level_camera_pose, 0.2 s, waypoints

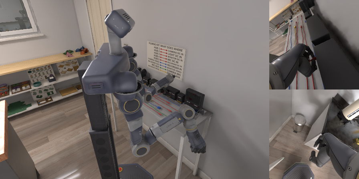R 302 723 578, -5 98 21, 50 20 -84, 6, tips 18 32 106, 18 62 108, 6 44 75, -10 40 66, -21 39 60. L 239 795 1292, 17 98 5, 68 -8 -73, 0, tips 15 -38 105, 18 -61 109, 6 -45 62, -10 -43 56, -22 -41 51. Base. Camera 835, -2 49 87, 100 5 0
R575681394495598521550520416006t500500500i500500500m500500500r500500500l500500500 L560699573517598505568492427000t500500500i500500500m500500500r500500500l500500500 B500500500

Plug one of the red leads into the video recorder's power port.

R575681394495598521550521416006t500500501r500501500l500500501 L559699573517598505568492427005t499504500i499496500m500501501
